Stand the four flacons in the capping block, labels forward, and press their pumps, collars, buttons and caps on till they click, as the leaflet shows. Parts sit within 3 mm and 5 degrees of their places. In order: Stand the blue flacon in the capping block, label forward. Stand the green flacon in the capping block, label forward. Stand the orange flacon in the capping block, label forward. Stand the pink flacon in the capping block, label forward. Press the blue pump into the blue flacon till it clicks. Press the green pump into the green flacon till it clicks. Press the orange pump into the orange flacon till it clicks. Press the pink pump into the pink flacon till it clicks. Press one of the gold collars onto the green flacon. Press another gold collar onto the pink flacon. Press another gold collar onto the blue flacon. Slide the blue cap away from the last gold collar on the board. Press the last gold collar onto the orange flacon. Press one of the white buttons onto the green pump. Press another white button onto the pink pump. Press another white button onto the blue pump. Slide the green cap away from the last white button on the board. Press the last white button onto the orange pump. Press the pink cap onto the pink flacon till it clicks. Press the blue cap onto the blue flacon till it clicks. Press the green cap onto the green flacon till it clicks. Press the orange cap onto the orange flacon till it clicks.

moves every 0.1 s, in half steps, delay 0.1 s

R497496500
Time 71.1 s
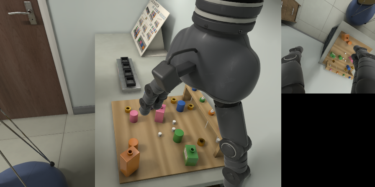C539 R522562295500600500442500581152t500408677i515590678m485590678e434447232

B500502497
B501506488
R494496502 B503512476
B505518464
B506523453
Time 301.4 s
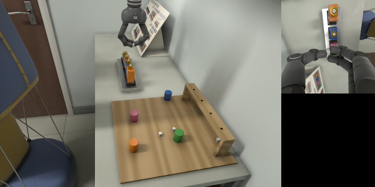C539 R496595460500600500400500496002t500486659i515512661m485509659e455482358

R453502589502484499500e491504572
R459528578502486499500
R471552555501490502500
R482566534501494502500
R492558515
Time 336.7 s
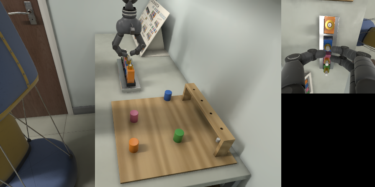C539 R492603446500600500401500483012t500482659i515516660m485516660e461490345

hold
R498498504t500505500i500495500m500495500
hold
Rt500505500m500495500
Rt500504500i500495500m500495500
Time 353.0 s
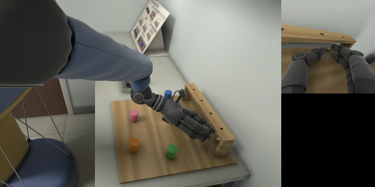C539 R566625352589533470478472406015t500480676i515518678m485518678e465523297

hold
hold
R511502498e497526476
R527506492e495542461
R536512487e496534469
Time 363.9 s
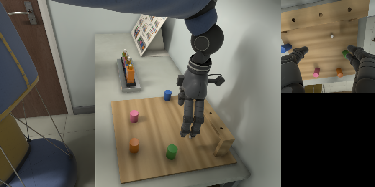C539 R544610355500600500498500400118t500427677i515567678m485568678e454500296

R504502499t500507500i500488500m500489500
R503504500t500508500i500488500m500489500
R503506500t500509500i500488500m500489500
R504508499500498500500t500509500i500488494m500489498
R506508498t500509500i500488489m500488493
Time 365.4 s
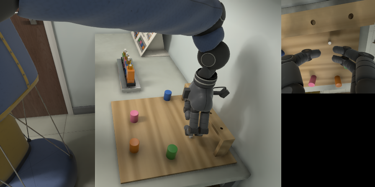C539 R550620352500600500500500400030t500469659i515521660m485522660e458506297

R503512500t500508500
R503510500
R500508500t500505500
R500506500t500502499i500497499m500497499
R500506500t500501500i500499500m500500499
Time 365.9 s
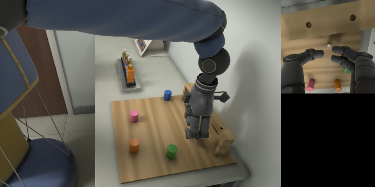C539 R551623351500600500500500400019t500478659i515520660m485519660e459508297

R501506502t500501500
R500506503i500501500m500501500
R498506501
R498504501
R498504501500498500500
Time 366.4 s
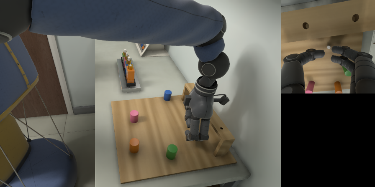C539 R552626351500600500500500400017t500479659i515519660m485519660e460510297

hold
R498502501
R498504501
R497504503
R497502503
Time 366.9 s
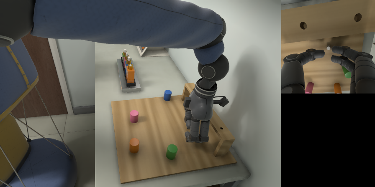C539 R552627351500600500501500400017t500479659i515519660m485519660e460511297

hold
hold
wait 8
R498508501t500505500i500495500m500496500
R500518500
R500520500t500505500i500495500m500495500
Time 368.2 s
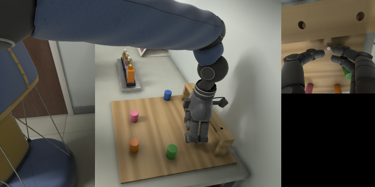C539 R552629351500600500500500400016t500480659i515518660m485518660e460512297

R500514503t500504500i500495500m500495500
Rt500503500i500495500m500496500
R497500503t500503500i500495500m500495500
Rt500498500i500500499m500495501
Rm500495500
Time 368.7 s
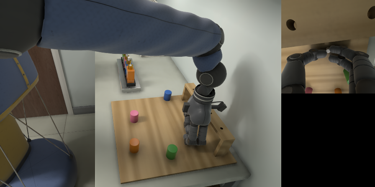C539 R552632351500600500500500400004t500485659i515513661m485512660e461514297

Rt500502499i500498499m500501500
Rt500505498i500496499m500500499
Rm500501499
Ri500495498
R497494503499502498500
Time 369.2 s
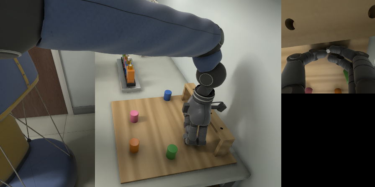C539 R552633351500600500500500400002t500486659i515513661m485509660e461514297

R489478515499508498500
R478458530500514500500
R461448556500526500500
R446452574500536500500e496482511
R438460584500542500500e499484514
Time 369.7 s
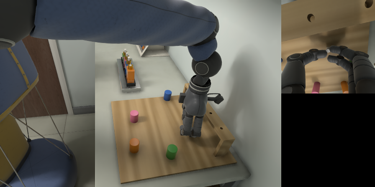C539 R547626357500600500489500401002t500486659i515513661m485509659e460510297

R438462587500544500500e502486517
R438462587501544502500e498468531
R436464588501542502500e498466537
R435462589501544502500e500474537
R436462588501544502500e496466541
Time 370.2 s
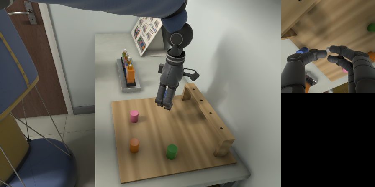C539 R531616380501600500451500413002t500486659i515513661m485509659e458502303

R435464586501544502500e497466545
R436464588500544500500e500476543
R436464588501544502500e494466551
R438464587501542502500e494466551
R438462587501542502500e501482547
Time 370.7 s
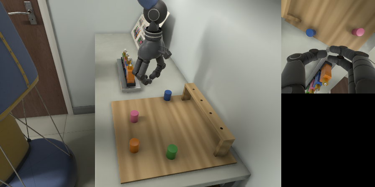C539 R514607404501600500420501440002t500486659i515513661m485509659e456492314

R438466584501544502500t500502499i500494497
R444472576500540500500e503488546
R449480569500534500500e492472552
R460494554501526502500e494480542
R475506535501518502500
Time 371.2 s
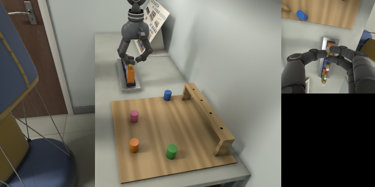C539 R499599425501600500403501474002t500486659i515512661m485509659e455485328

R487508519501510502500
R495506507t500501499i500495497
R497504503
hold
Ri500496498
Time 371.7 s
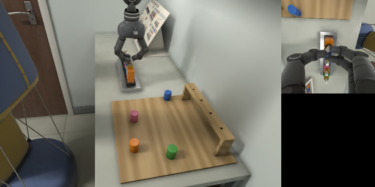C539 R496601430500600500402500483003t500485659i515512661m485509659e456486331

Rt500502500
hold
hold
hold
R498500501506500500500
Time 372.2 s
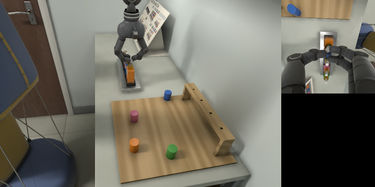C539 R496601430500600500402500483002t500485659i515512661m485509659e456486331

R496500501510500499500
R496502498513500499500
R496502501513500499500
R496506501510500499500
R497510503507500499500
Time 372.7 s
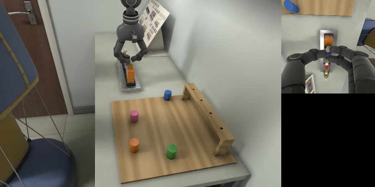C539 R495602430501600509402502483002t500485659i515512661m485509659e457489323

R497506503504500502500
R498502501
R498500501500500500500
hold
Ri500497498
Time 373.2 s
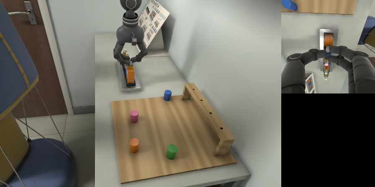C539 R495603430500599512402503483002t500485659i515512660m485509659e458492319

Rt500501500i500499500
R498498501t500499500i500501500m500501500
Rt500497500i500502500m500503500
Rt500496500i500504500m500504500
Rt500496500i500504500m500504500
Rt500498500m500504500
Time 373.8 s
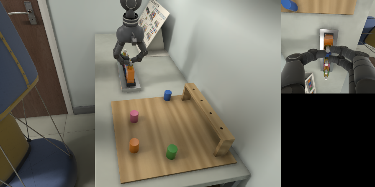C539 R495603430500599512402503483007t500483659i515514660m485511659e457492319

Rm500504501
R498496501t500501500
R498486501
R498476504497500500500
R498478504492500499500t500500499i500500499
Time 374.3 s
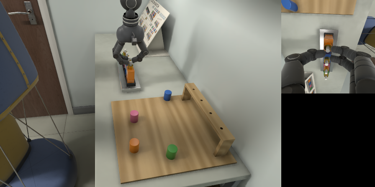C539 R495602430500599512402503483012t500482659i515517661m485516660e457491319

R500490503486500499500
R501496502484500500500
R500498500484500500500
hold
hold
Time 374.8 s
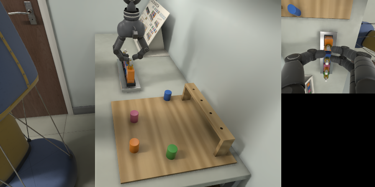C539 R495600429500600501402500483012t500482658i515517660m485516660e456486329

hold
hold
hold
hold
R498498504
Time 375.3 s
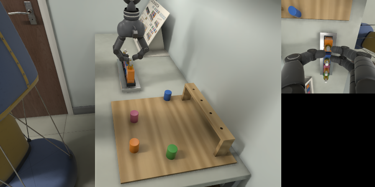C539 R495600429500600500402500483012t500482658i515517660m485516660e456485330

R498500504
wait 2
R497498503
hold
Rt500505500i500495500m500495500
hold
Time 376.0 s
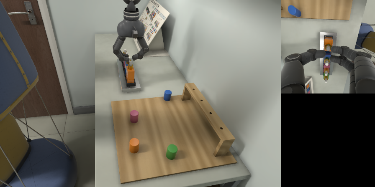C539 R495600429500600500402500483012t500482658i515517660m485516660e456486330

Rm500495500
Rt500504500i500495500m500495500
Ri500495500m500495500
Rt500504500i500495500
R498500501t500504500
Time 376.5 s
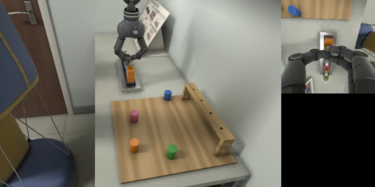C539 R495600429500600500402500483000t500488658i515509660m485508660e456486330

R497504503t500501499i500499499m500499499
R497510503t500502498i500498498m500497498
R497516503t500504497i500496498m500495498
R498520501m500495498
R497524503e508512503
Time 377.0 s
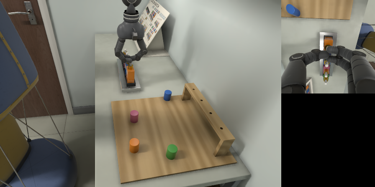C539 R495602429500600500402500483000t500493656i515505657m485505659e457487330

R497526503
R498526501
hold
hold
R497514500
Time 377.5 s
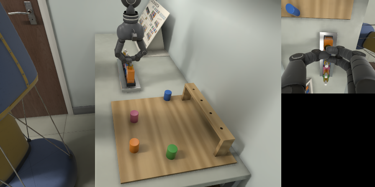C539 R495603430501600500402501483000t500493654i515504655m485504658e457487331

R497508500
R498502501
R498494501
R497478500
R496460501
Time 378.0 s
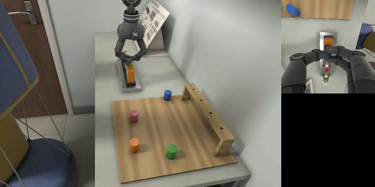C539 R495602429500600500402500483000t500493656i515505658m485504659e456486331

R495450504t500503499
R495456504i500498500
R498484504499500498500i500498500
R500510503i500498499m500498499
R500514503t500502499i500498499
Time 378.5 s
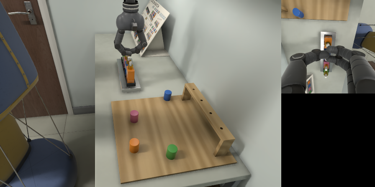C539 R495594430501600500402501483000t500493657i515505659m485504659e453482331

Rt500501500i500499500m500499500
Rt500499501i500501501m500501500
hold
hold
hold
hold
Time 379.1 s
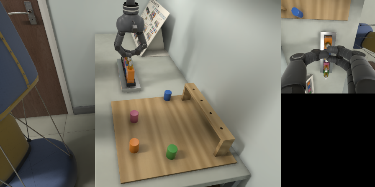C539 R495595430501600500402501483000t500492658i515505659m485506660e454483331

R498498501
hold
R498498501
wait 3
Rt500493507i500505504m500505504
Rt500471519i500528519m500532519
Rt500441523i500557524m500561523
Rt500433514i500571515m500572514
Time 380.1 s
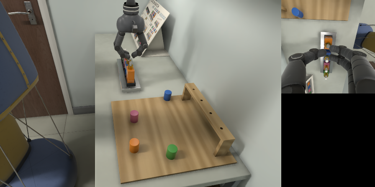C539 R495595430501600500402501483022t500476671i515520672m485522672e454483331

Rt500446501i500557501m500549502
Rt500469495i500533494m500526495
Ri500515495m500514496
Rt500494498
Rt500501499i500499499m500500498
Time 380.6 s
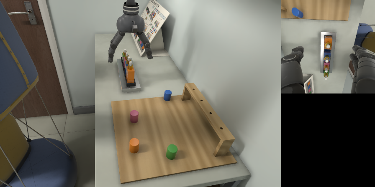C539 R495595430501600500402501483152t500410677i515588679m485587679e454483331

R499492498t500511500i500488500m500489500
R499486493t500511500
R500486482t500511499i500489499m500489499e491492484
R500492473t500508499i500489499m500490499e492494475
R502500463t500506500i500489500m500490500e495502467
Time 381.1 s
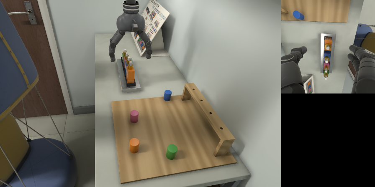C539 R495593426501600500402501483130t500422677i515575678m485575678e453482329

R504506456t500506500i500488500m500488500e497508463
R506510452t500506500i500487500m500488500e497510457
R505512451t500507500i500488500m500488500e497510457
R505514451t500508500i500488500m500488500e497512457
R503516452t500509500i500488500m500488500e497514460
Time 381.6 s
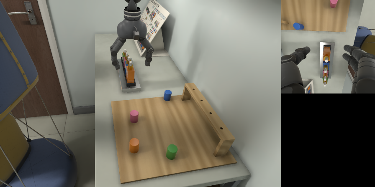C539 R497596413501600500402501483103t500432677i515557678m485558678e451483318

R505516451t500509500i500488500m500488500e496514459
R505516451t500509500i500488500m500488500e496514459
R506516452500500500500t500509500i500488500m500488500e497514460
R504516454t500509500i500488500m500488500e495514461
R505516451t500511500i500495500m500490500e494514460
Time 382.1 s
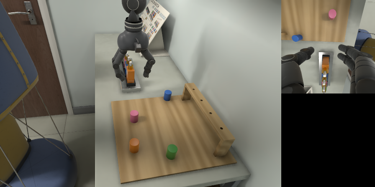C539 R499601400501600500402501482072t500446677i515539678m485541678e449486307

R505516451t500511500i500495500m500495500e493514461
R505516451t500512500i500497500m500496500e493514461
R503516452t500512500m500498500e492516464
R506516452t500508498i500493498m500492498e492516464
R504518454t500503500i500499500m500499500e492516464
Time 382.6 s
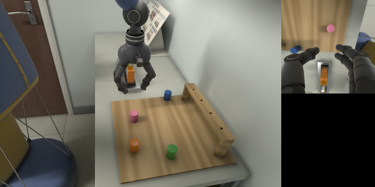C539 R500606386501600500402501482047t500463677i515532678m485532678e446489296

R503518455498500501500t500507498i500495499m500495499
R504518459t500519495i500488497m500489497
R504516465500500500500t500501501i500502501m500503501
R502516469t500495502
R500516476t500490503
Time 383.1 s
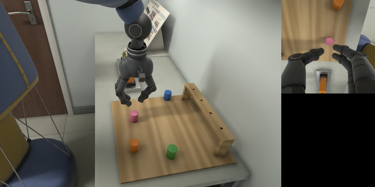C539 R502612374500600500402500482030t500473675i515526677m485526677e444493287

R501516483
R501514489m500501500
R499510493
R497506497
R499504498
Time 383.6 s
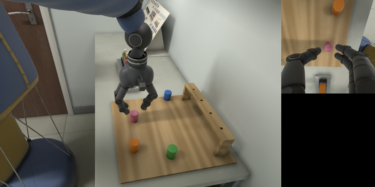C539 R502616370500600500402500482043t500466677i515532678m485532678e444496284

R498502501
R500500503
hold
R498498501
hold
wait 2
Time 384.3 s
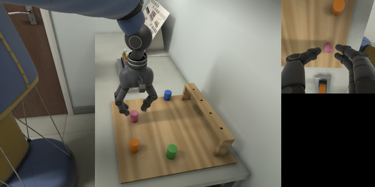C539 R502617369500600500402500482043t500466677i515532678m485532678e444496283

hold
hold
R497496503
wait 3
R500510503t500505500i500495500m500494500e505504503
R500522503
R498528504t500505500i500495500
R498528504t500505500i500495500m500494500
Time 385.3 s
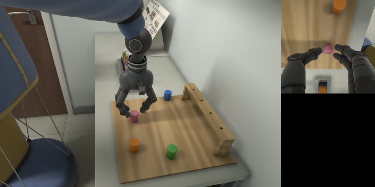C539 R502620369500600500402500483034t500471677i515528678m485527678e445497284

R497522503t500505500i500495500m500494500
R497512503t500505500i500495500
R498502501500500500500t500505500i500495500m500494500
Rt500500499i500495500m500499500
Rt500505498i500496498m500495498
Rt500512496i500492497m500491497
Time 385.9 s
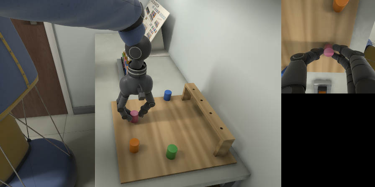C539 R502624369500600500402500482024t500475677i515522679m485521679e447500284

Rt500515495i500492496m500490496
R497498503t500511496i500493497m500493497
Rt500511496m500492497
Ri500492498
R498494504m500491497
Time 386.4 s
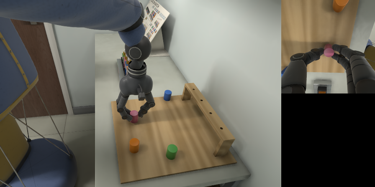C539 R502625370500600500402500482021t500477676i515521677m485521678e447500284

R495474510
R490452519t500511496i500491497m500490497
R476440542t500512496e490466522
R462440566i500490497
R455446582
